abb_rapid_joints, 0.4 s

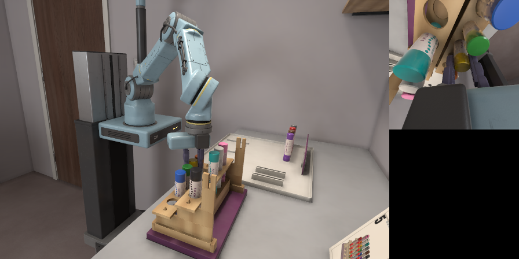R joints 25 52 -23 79 7 62 -21, 544 -378 120, 2 0 -100, -76 -65 -1, 25. Torso joints 589. Base. Camera 768 -894 382, -40 87 -28, 90 43 4
MoveAbsJ [25.2,51.7,-23.2,79.0,6.9,62.0,-21.4], vmax, fine, tool0;
g_MoveTo 24.6;
Set_torso [589.5];
Set_base [0.0,0.0,0.0];

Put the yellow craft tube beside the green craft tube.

MoveAbsJ [26.6,52.5,-22.3,76.6,5.8,66.2,-23.0], vmax, fine, tool0;
g_MoveTo 0.0;
Set_base [0.0,-0.1,0.0];
